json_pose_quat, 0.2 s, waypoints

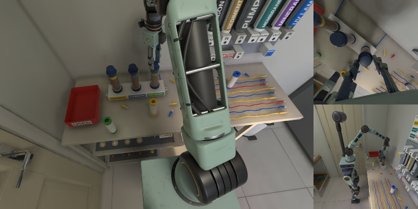R 579 59 232, 0 0 -100, 79 -61 0, 50. Base. Head -8 57. Camera -10 126 741, 54 -7 -84, -13 -99 0
{"arm": {"position": [0.579, 0.059, 0.232], "rotation": [0.000, -0.898, -0.440, 0.001], "gripper": 0.050}, "base": [0.000, 0.000, 0.000], "head": [-0.131, 0.994]}

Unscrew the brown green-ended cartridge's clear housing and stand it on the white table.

{"arm": {"rotation": [0.000, -0.935, -0.354, 0.002], "gripper": 0.010}}
